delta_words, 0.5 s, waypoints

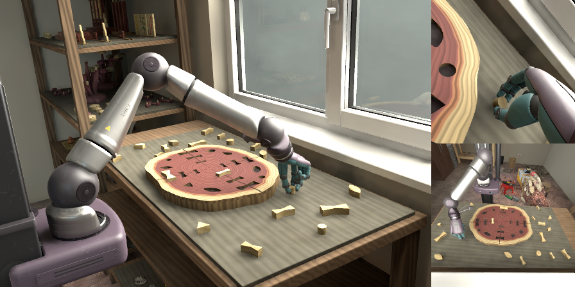R 191 543 1176, 0 100 0, 70 0 71, 15, tips 15 34 124, 22 64 125, 4 63 125, -10 40 67, -22 39 59. Base. Camera 582, -2 31 95, 100 6 0

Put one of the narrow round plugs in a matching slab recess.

R left 27 up 56 away 23 cw 8 close 15t501511497i499494498m500496498r500500500l500500500 B500500500
